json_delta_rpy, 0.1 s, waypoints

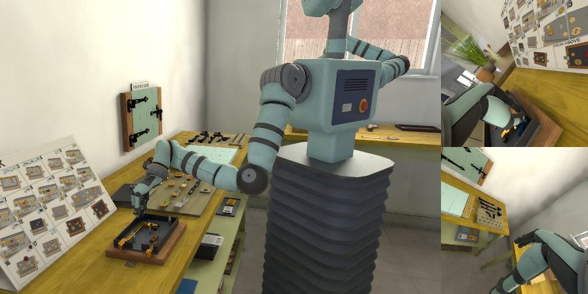R 365 -424 416, 0 0 -100, 100 0 0, 81, tips 13 -10 103, 18 89 104, 3 90 105. L 156 640 45, -9 15 -98, 46 -87 -18, 0, tips 14 -32 104, 14 -48 105, 5 -36 62. Base. Camera -631 953 478, 76 -59 -27, -60 -80 2

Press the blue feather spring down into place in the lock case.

{"right": {"position": {"x": 1.1, "y": 0.2, "z": -0.5}, "rotation": {"roll": -0.1, "pitch": -0.1, "yaw": 0.0}}, "left": {"position": {"x": -2.4, "y": -3.2, "z": -2.0}, "rotation": {"roll": -0.2, "pitch": -0.1, "yaw": 0.0}, "grip": 0.10, "thumb": {"thumb_x": 1.7, "thumb_y": 11.5, "thumb_z": 2.8}, "index": {"index_x": 0.0, "index_y": 0.1, "index_z": 0.0}, "middle": {"middle_x": 0.0, "middle_y": 0.0, "middle_z": -0.2}}}
